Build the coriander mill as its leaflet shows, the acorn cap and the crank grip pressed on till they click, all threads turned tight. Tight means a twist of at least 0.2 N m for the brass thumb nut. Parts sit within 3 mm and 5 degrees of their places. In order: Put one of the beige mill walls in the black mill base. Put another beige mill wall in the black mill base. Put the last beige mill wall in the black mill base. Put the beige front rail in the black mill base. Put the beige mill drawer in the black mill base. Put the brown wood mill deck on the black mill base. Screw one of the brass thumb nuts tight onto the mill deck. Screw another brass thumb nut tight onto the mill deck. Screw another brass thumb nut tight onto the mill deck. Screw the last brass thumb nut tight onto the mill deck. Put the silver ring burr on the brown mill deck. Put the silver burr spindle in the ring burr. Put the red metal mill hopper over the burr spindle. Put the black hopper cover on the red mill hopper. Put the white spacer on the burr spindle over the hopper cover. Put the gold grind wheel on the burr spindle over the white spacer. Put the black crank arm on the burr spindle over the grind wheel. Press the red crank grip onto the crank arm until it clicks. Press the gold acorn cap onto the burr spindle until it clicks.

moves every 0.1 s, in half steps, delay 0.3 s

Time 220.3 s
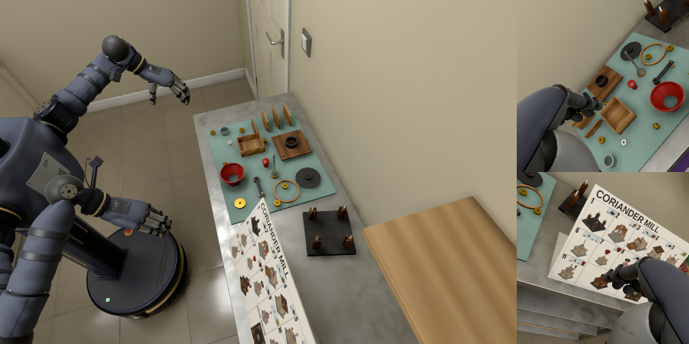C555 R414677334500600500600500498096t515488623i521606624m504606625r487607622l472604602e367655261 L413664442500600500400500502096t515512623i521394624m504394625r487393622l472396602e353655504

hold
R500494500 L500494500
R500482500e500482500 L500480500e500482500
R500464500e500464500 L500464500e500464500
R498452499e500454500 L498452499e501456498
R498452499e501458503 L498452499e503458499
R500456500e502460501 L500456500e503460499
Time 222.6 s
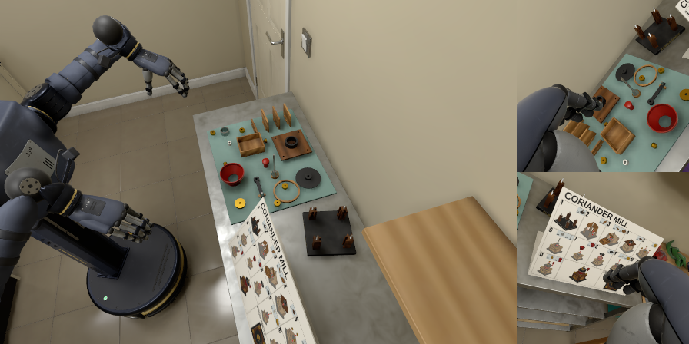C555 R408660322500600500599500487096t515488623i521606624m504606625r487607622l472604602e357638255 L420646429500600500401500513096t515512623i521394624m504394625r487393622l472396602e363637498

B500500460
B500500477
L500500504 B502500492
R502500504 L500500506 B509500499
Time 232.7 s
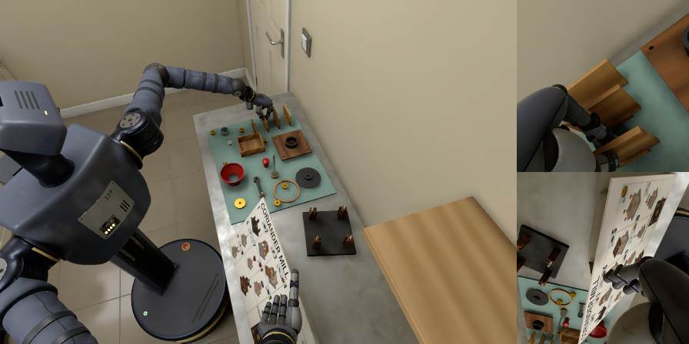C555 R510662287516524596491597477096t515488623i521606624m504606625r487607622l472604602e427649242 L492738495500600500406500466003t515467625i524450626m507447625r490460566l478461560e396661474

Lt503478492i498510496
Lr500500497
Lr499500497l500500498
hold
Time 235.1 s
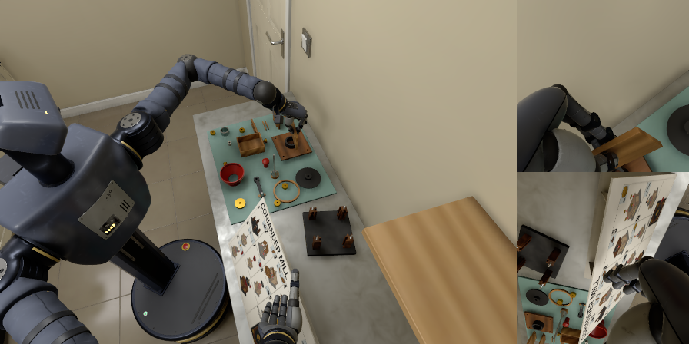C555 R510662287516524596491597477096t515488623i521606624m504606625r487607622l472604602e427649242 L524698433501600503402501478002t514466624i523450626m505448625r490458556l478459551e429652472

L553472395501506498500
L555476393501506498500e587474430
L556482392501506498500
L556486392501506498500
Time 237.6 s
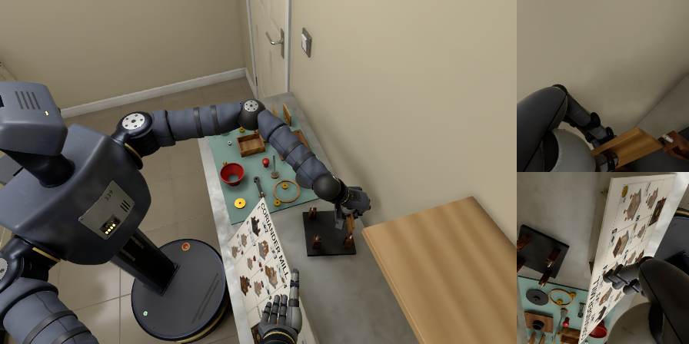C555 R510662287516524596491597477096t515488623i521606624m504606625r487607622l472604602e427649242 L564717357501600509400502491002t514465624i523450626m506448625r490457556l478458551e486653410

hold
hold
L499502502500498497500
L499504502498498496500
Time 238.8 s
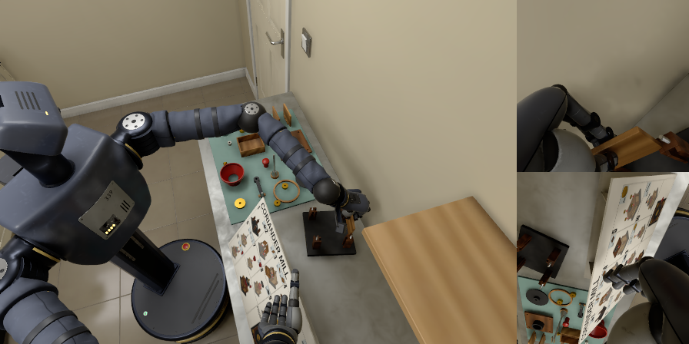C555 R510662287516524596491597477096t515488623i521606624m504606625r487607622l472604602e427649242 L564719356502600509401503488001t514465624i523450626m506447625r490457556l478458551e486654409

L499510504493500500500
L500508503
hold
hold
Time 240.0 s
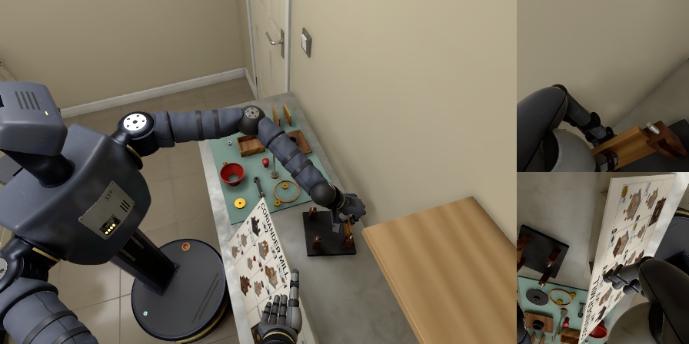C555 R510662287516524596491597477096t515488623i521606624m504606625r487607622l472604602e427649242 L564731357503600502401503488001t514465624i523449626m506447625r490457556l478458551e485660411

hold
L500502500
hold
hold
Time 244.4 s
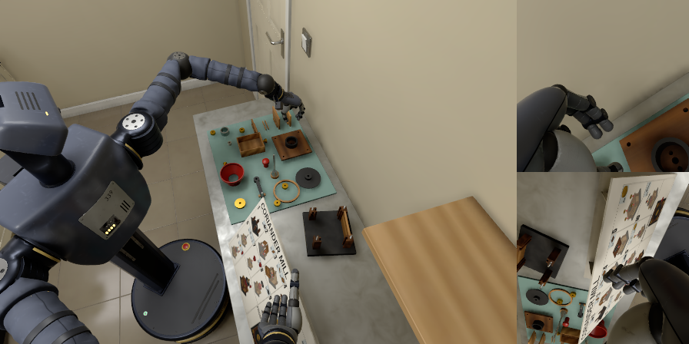C555 R510662287516524596491597477096t515488623i521606624m504606625r487607622l472604602e427649242 L521719475501600500405501469034t515478625i524429625m506429625r490460566l479461559e419651474

L465526552e484506501
L482526527
L493520510
hold
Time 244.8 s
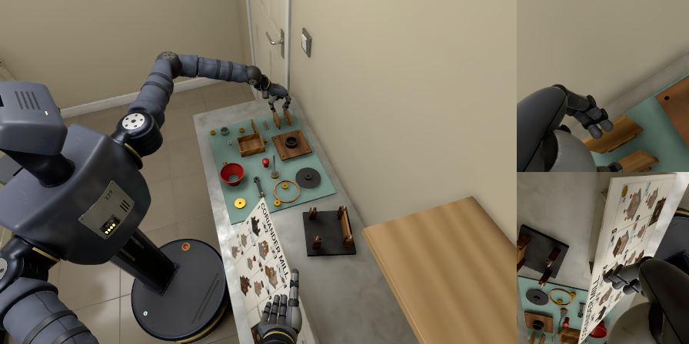C555 R510662287516524596491597477096t515488623i521606624m504606625r487607622l472604602e427649242 L508725496500600500406500467034t515478625i524429625m506429625r490460566l479461559e410651475

hold
hold
L500500500
hold
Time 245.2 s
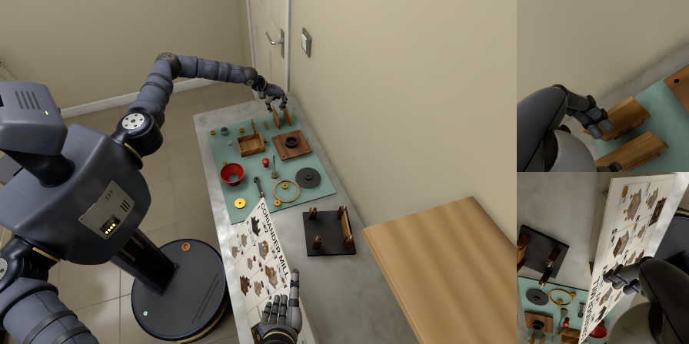C555 R510662287516524596491597477096t515488623i521606624m504606625r487607622l472604602e427649242 L505729499500600500406500466034t515478625i524429625m506429625r490460566l479461559e410651475

L500508500t500494500i500505500m500505500
L500520497
L500530497i500505500m500505500
L500534500t500495500i500505500m500505500
L500530500t500496500i500505500m500505500
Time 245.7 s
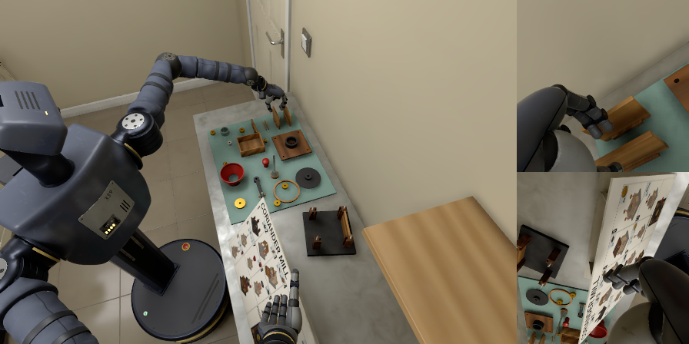C555 R510662287516524596491597477096t515488623i521606624m504606625r487607622l472604602e427649242 L505730499500600500406500466032t515477625i524430625m506430625r490460566l479461559e410652475

L500522500t500496500i500505500m500505500
L500512500t500495500i500505500m500505500
Lt500495500i500505500m500505500
Lt500495500i500505500m500505500
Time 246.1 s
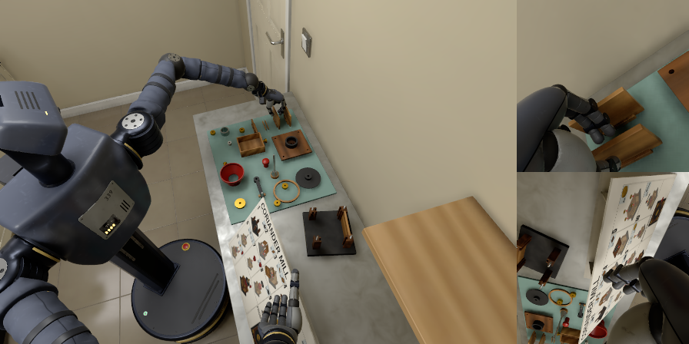C555 R510662287516524596491597477096t515488623i521606624m504606625r487607622l472604602e427649242 L505737499500600500406500466018t515470625i524436625m506437625r490460566l479461559e413652475

Lt500495500i500505500m500505500
Lt500495500i500505500m500505500
Lt500500499i500506500m500500499
Lt501494498i499502499m500503498
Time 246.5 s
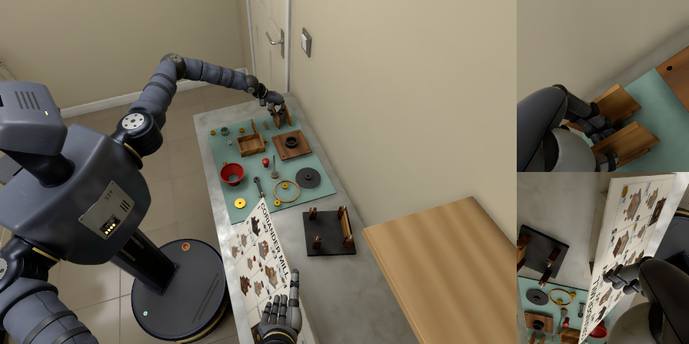C555 R510662287516524596491597477096t515488623i521606624m504606625r487607622l472604602e427649242 L505738499500600500406500466007t515464625i524442626m506442626r490460566l479461559e414652475

Lt501486495i498505498m499506497r500500498l500500498
Lt502478492i498507496m499509496r500500497
Lt502478492i498509496m499509496l501500497
Li498510496m500510495r500500497
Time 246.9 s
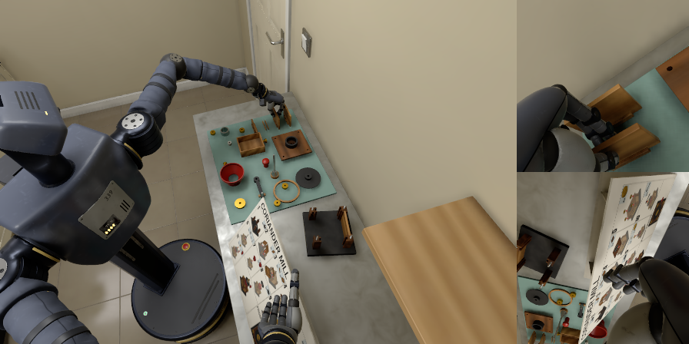C555 R510662287516524596491597477096t515488623i521606624m504606625r487607622l472604602e427649242 L505738499500600500406500466004t515465625i524446626m506444625r490460566l479461559e414652475

Lr500500497l501499498
Ll500500498
Lr500500497l500500498
Ll500500498
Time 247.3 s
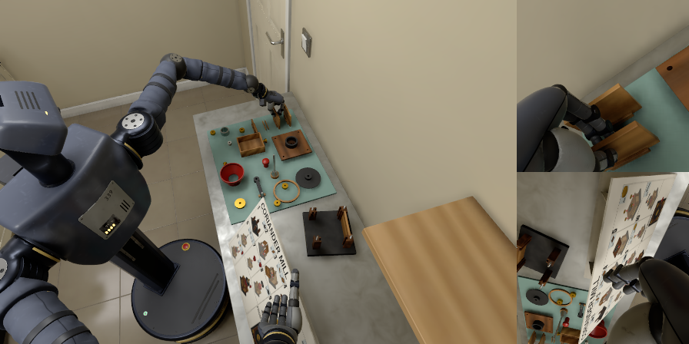C555 R510662287516524596491597477096t515488623i521606624m504606625r487607622l472604602e427649242 L505738499500600500406500466002t515462624i524445626m506445625r490460563l479461556e414652475

hold
Lm498510495r500499498l500499498
L500490497
L500474497
L505460481500508500500t503480492r499499498l500499499
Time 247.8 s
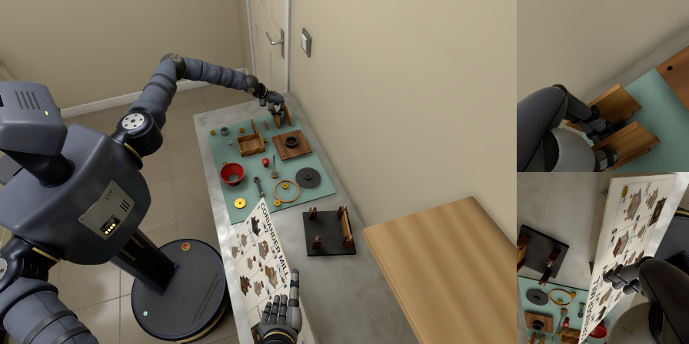C555 R510662287516524596491597477096t515488623i521606624m504606625r487607622l472604602e427649242 L505738499500600500406500466002t515462624i524445626m507445625r491460559l479460553e414652475

L516454449502520501500
L525452421502532501500e494498501
L533454402500540500500r500498499e500504500
L539458391501544498500e516504499
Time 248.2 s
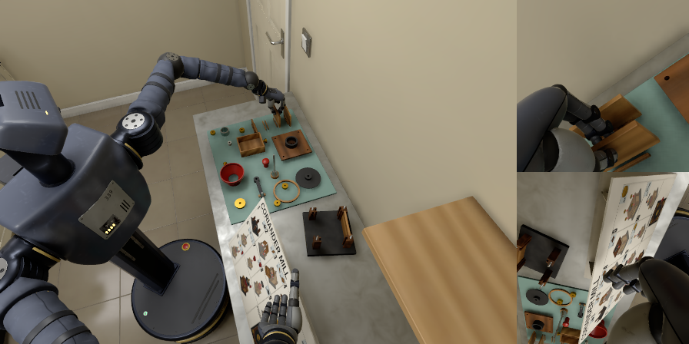C555 R510662287516524596491597477096t515488623i521606624m504606625r487607622l472604602e427649242 L506732496500600500405500470002t515462624i524445626m506445625r490459557l478459552e412652475

L538464388501546498500e527502498
L537468387500548500500e531504496
L538470385500548500500e542504495
L540470387501546498500e552502492
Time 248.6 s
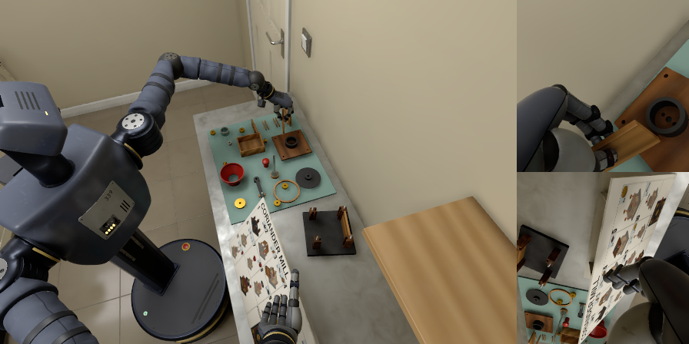C555 R510662287516524596491597477096t515488623i521606624m504606625r487607622l472604602e427649242 L514722474501600502400501501002t515462624i524445626m506445625r490457556l478459551e412651475

L538472385501546498500
L538474385501548498500
L538476385501548498500
L537480387500546500500
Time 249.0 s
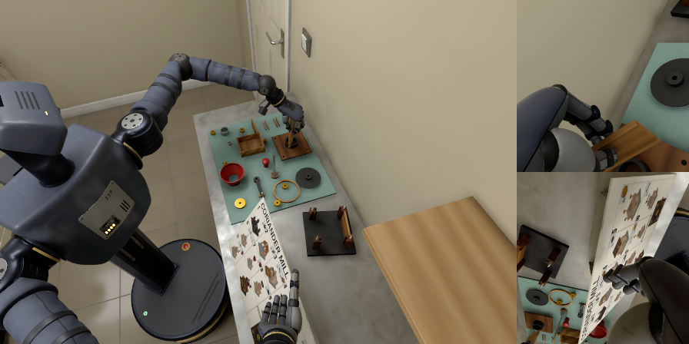C555 R510662287516524596491597477096t515488623i521606624m504606625r487607622l472604602e427649242 L522716449502600502407501536002t515462624i524445626m506445625r490457556l478459551e421652474

L538480385498546499500
L541482385500548497500
L538484385500548497500
L538488385500548497500e587490443
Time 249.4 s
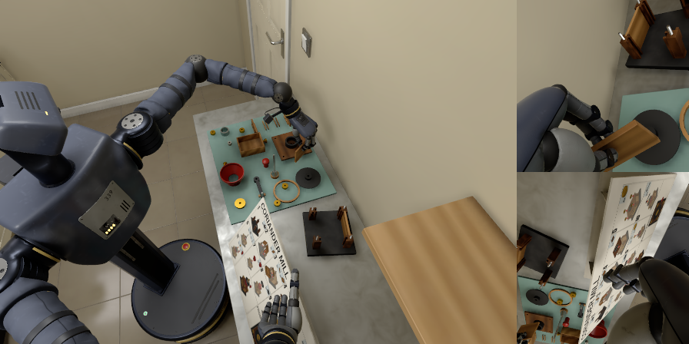C555 R510662287516524596491597477096t515488623i521606624m504606625r487607622l472604602e427649242 L531711424503600502426501567002t515462624i524445626m506445625r490457556l478459551e437651469

L538492385500548497500e588490432
L538498385501548498500e588498419
L538504385501546498500e585506409
L534514397498540499500e571508411
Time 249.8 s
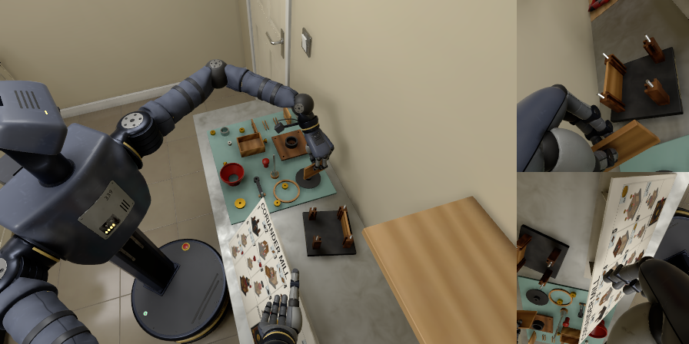C555 R510662287516524596491597477096t515488623i521606624m504606625r487607622l472604602e427649242 L539708399506600500455502589002t515462624i524445626m506445625r490457556l478459551e456650458

L524528423498532499500
L515534454500520497500
L506532482500508497500
L500524497t502481492i497511495
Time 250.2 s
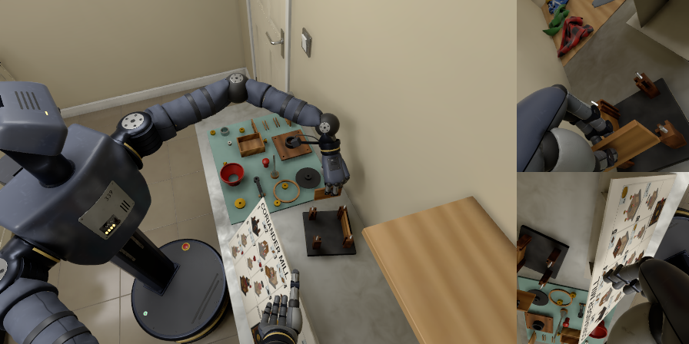C555 R510662286516524596491597477096t515488623i521606624m504606625r487607622l472604602e427649242 L547710375506600498486503599002t515462624i524445626m506445625r490457556l478459551e474650439

hold
hold
L500498500500500500500
hold
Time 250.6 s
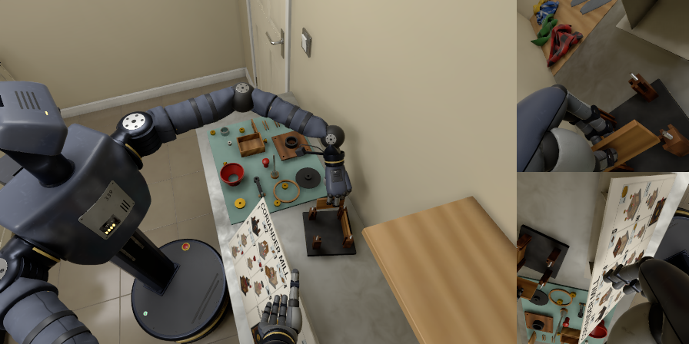C555 R510662287516524596491597477096t515488623i521606624m504606625r487607622l472604602e427649242 L548716371507600498493503600002t515462624i523445626m506445625r490457556l478459551e478654432

hold
L499502502500504500500
L497506500500508497500
L498510499501506496500
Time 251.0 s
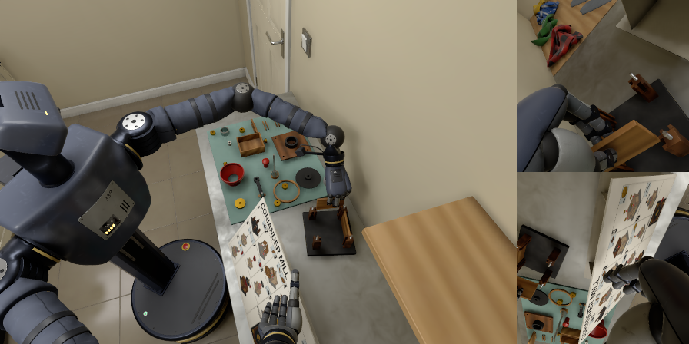C555 R510662287516524596491597477096t515488623i521606624m504606625r487607622l472604602e427649242 L548716371507600498493503600002t515462624i523445625m506445625r490457556l478459551e478654432

L499510502
L497508500500502500500
L494506501
L497504500
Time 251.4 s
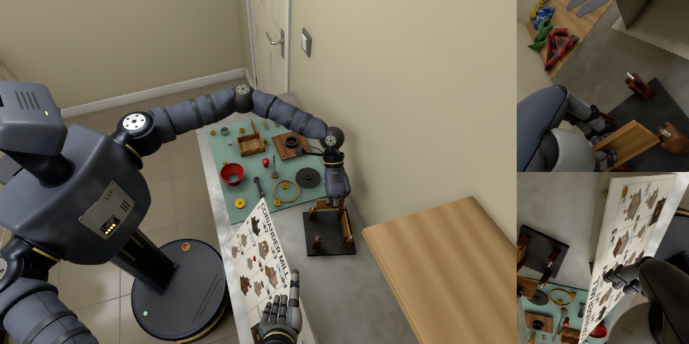C555 R510662287516524596491597477096t515488623i521606624m504606625r487607622l472604602e427649242 L548718371509600498497503600002t515462624i523445625m506445625r490457556l478459551e478655431

L500504500499500504500
L503506500500500507500
L506508499501500506500
L506510499501500506500
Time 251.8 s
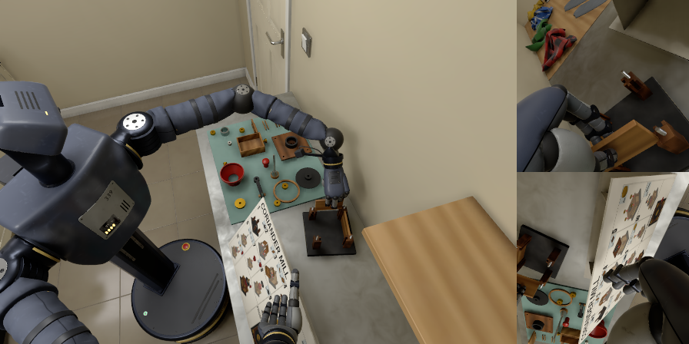C555 R510662287516524596491597477096t515488623i521606624m504606625r487607622l472604602e427649242 L548719371508600497497503600002t515462624i523445625m506445625r490457556l478459551e478656432

L503510500501500506500
L503506500
L500502500499500502500
L500500500t501481493
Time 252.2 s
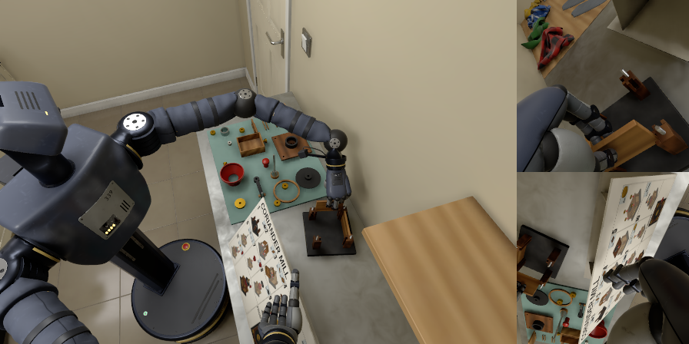C555 R510662287516524596491597477096t515488623i521606624m504606625r487607622l472604602e427649242 L549721371503600497497503600002t515462624i523445625m506445625r490457556l478459551e480657428

hold
hold
L500506500
L500518500
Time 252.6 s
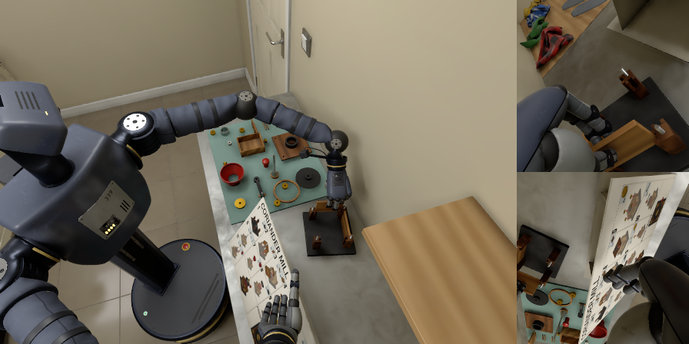C555 R510662287516524596491597477096t515488623i521606624m504606625r487607622l472604602e427649242 L549722371502600497497503600002t514462624i523445625m506445625r490457556l478459551e480658427

L500534500
L497546500
L500546500
L500540500
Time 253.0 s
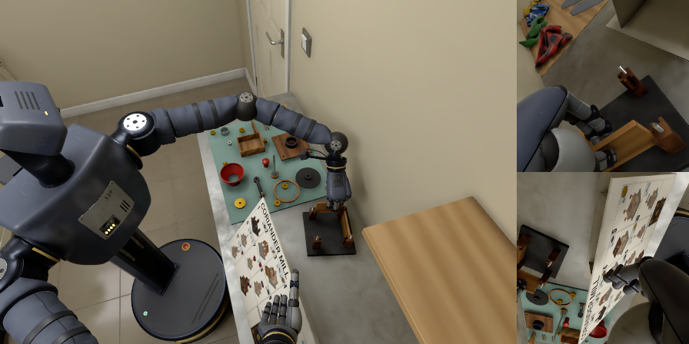C555 R510662287516524596491597477096t515488623i521606624m504606625r487607622l472604602e427649242 L549725371502600497497503600002t514462624i523446625m506445625r490457556l478459551e480659426

L500530500501498498500e503508492
L498522499
L498512499500500500500
hold
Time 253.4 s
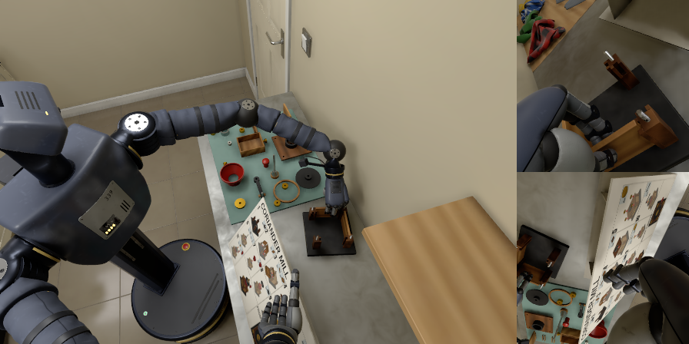C555 R510662287516524596491597477096t515488623i521606624m504606625r487607622l472604602e427649242 L549734371502600497497503600002t514462624i523446625m506445625r490457556l478459551e481664424

hold
Lt501486495i499507497m500507496
Lt500496499i500502499m500502499
Lt500501500i500499500m500499500
Lt500502500i500498500m500498500
Lt500503500i500497500m500497500
Lt500504500i500495500m500495500
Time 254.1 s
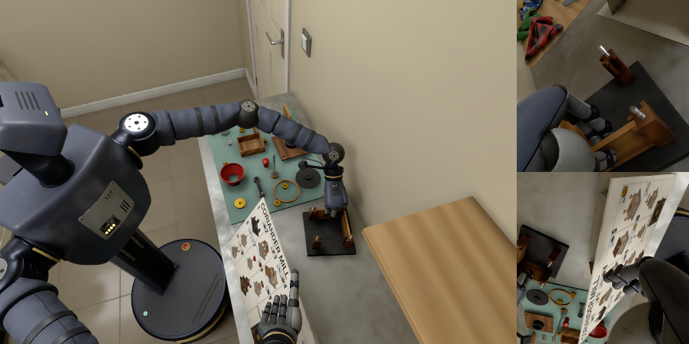C555 R510662287516524596491597477096t515488623i521606624m504606625r487607622l472604602e427649242 L549736371502600497497503600002t514462624i523445625m506445625r490457556l478459551e481664423

Lt501512500i500487500m500487500r500501502l500501504
L500498500t501512500i500487500m500487500r500502506l500501503
Lr500502504l501502506
Lr500502506l501501504
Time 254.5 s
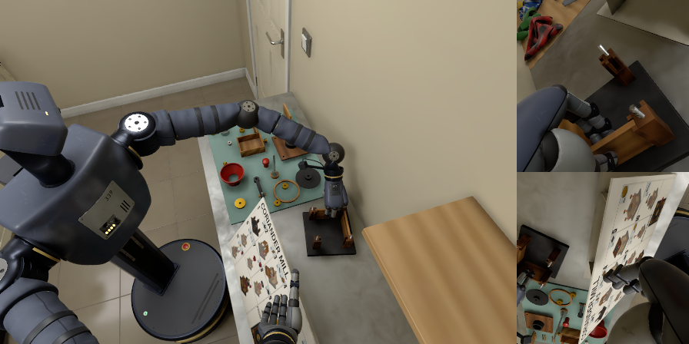C555 R510662287516524596491597477096t515488623i521606624m504606625r487607622l472604602e427649242 L549737371502600497497503600009t514466625i523442625m506442625r490457556l478459551e481665423

Lr500501505l501501504
Lr500501505l500500502
Lr500500502l500500502
Lr500500501
